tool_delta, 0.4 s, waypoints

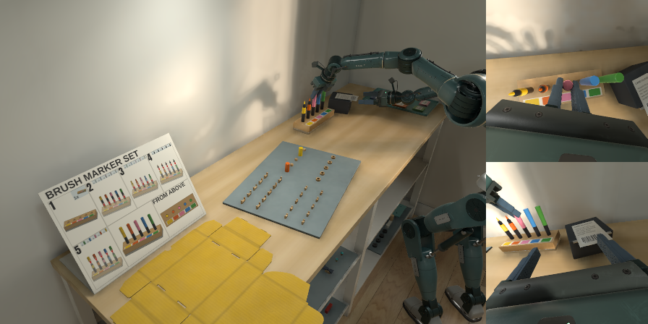R 613 687 1720, -87 18 45, 46 0 89, 110. L 351 647 1654, -26 86 44, 86 0 52, 17. Base. Camera 795, 0 53 85, 100 0 0

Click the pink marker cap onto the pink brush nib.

R500500500 L499500502500500500513
